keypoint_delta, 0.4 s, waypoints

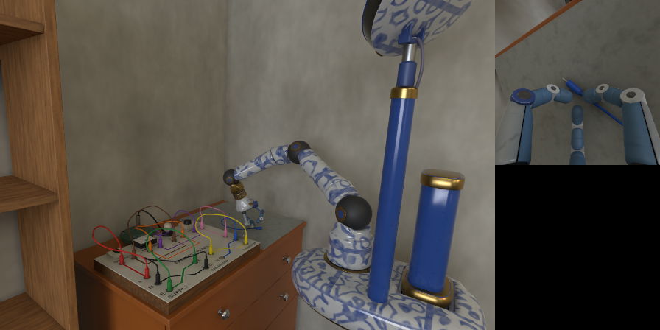R 56 510 1274, 47 88 5, -88 47 -10, 18, tips 0 -17 133, 15 8 133, -15 8 132. Base. Camera 1439, 1 18 98, 100 -4 0

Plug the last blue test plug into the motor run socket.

R509525501505498500497502499t500500500i500500500m500500500 B500500500
